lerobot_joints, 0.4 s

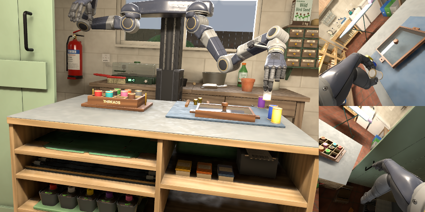R joints 79 94 -47 113 89 -97 34, 405 -309 1280, 0 0 -100, 100 0 0, 96, tips 15 -12 123, 21 106 124, 4 106 125, -13 107 122, -28 104 102. L joints 66 51 -16 62 41 -86 -47, 458 607 1019, 0 1 -100, -100 1 0, 25, tips 15 -26 124, 24 -66 125, 7 -67 125, -10 -41 58, -21 -40 53. Torso joints 687. Base. Camera 1576 576 1115, -92 -35 -18, -36 93 5
{"right_j1.pos": 78.8, "right_j2.pos": 94.0, "right_j3.pos": -47.1, "right_j4.pos": 112.8, "right_j5.pos": 89.3, "right_j6.pos": -97.4, "right_j7.pos": 33.9, "right_grip.pos": 100, "right_thumb_x.pos": 15.0, "right_thumb_y.pos": -12.1, "right_thumb_z.pos": 123.1, "right_index_x.pos": 21.1, "right_index_y.pos": 105.7, "right_index_z.pos": 124.2, "right_middle_x.pos": 4.0, "right_middle_y.pos": 106.3, "right_middle_z.pos": 125.3, "right_ring_x.pos": -12.5, "right_ring_y.pos": 106.7, "right_ring_z.pos": 121.6, "right_little_x.pos": -28.1, "right_little_y.pos": 104.4, "right_little_z.pos": 102.2, "left_j1.pos": 65.6, "left_j2.pos": 50.7, "left_j3.pos": -15.8, "left_j4.pos": 61.7, "left_j5.pos": 41.1, "left_j6.pos": -85.9, "left_j7.pos": -47.4, "left_grip.pos": 26, "left_thumb_x.pos": 15.3, "left_thumb_y.pos": -25.9, "left_thumb_z.pos": 124.4, "left_index_x.pos": 23.6, "left_index_y.pos": -65.6, "left_index_z.pos": 125.3, "left_middle_x.pos": 6.6, "left_middle_y.pos": -66.7, "left_middle_z.pos": 125.2, "left_ring_x.pos": -9.6, "left_ring_y.pos": -40.6, "left_ring_z.pos": 58.0, "left_little_x.pos": -21.2, "left_little_y.pos": -39.9, "left_little_z.pos": 52.9, "t1.pos": 686.6, "forward.pos": 0.0, "left.pos": 0.0, "turn_left.pos": 0.0}

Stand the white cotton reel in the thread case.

{"right_j1.pos": 78.8, "right_j2.pos": 93.9, "right_j3.pos": -47.2, "right_j4.pos": 112.8, "right_j5.pos": 89.2, "right_j6.pos": -97.4, "right_j7.pos": 33.9, "right_grip.pos": 100, "right_thumb_x.pos": 14.9, "right_thumb_y.pos": -12.0, "right_thumb_z.pos": 123.1, "right_index_x.pos": 21.1, "right_index_y.pos": 105.6, "right_index_z.pos": 124.3, "right_middle_x.pos": 3.9, "right_middle_y.pos": 106.3, "right_middle_z.pos": 125.3, "right_ring_x.pos": -12.6, "right_ring_y.pos": 106.7, "right_ring_z.pos": 121.6, "right_little_x.pos": -28.1, "right_little_y.pos": 104.3, "right_little_z.pos": 102.2, "left_j1.pos": 61.4, "left_j2.pos": 48.2, "left_j3.pos": -18.9, "left_j4.pos": 73.6, "left_j5.pos": 41.6, "left_j6.pos": -91.5, "left_j7.pos": -38.9, "left_grip.pos": 11, "left_thumb_x.pos": 16.0, "left_thumb_y.pos": -37.8, "left_thumb_z.pos": 121.9, "left_index_x.pos": 22.7, "left_index_y.pos": -59.5, "left_index_z.pos": 123.6, "left_middle_x.pos": 6.5, "left_middle_y.pos": -60.9, "left_middle_z.pos": 123.2, "left_ring_x.pos": -10.5, "left_ring_y.pos": -42.1, "left_ring_z.pos": 55.8, "left_little_x.pos": -21.2, "left_little_y.pos": -40.8, "left_little_z.pos": 51.2, "t1.pos": 687.1, "forward.pos": 0.2, "left.pos": 0.2, "turn_left.pos": 0.0}
